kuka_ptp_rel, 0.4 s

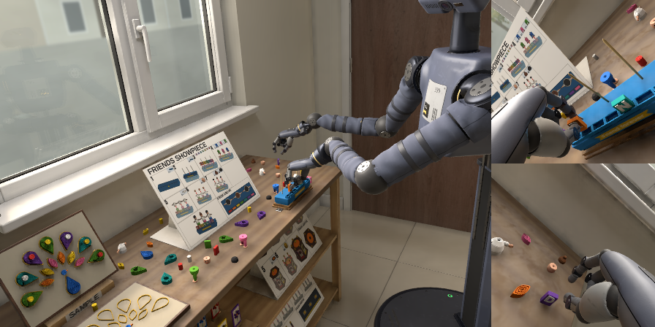R joints 8 39 17 74 39 -40 -6, 563 -609 799, 31 -11 -95, 89 -31 32, 0, tips 16 45 122, 21 76 125, 6 36 72, -9 33 68, -20 34 62. L joints 53 -8 -86 76 0 -75 65, 532 -181 813, 31 9 -95, -89 38 -26, 0, tips 17 -52 119, 21 -71 126, 5 -36 72, -9 -33 68, -19 -33 63. Torso joints 685. Base. Camera 577 1147 1443, 9 -93 -36, -99 -5 -10

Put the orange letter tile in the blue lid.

L: PTP_REL {A1 1.75, A2 -0.40, A3 0.01, A4 -0.94, A5 4.58, A6 -0.15, A7 -1.29}
L: GRIP(0.2)
L: SET_thumb({thumb_x 2.4, thumb_y -1.7, thumb_z 0.1})
L: SET_index({index_x 1.1, index_y 4.8, index_z -2.1})
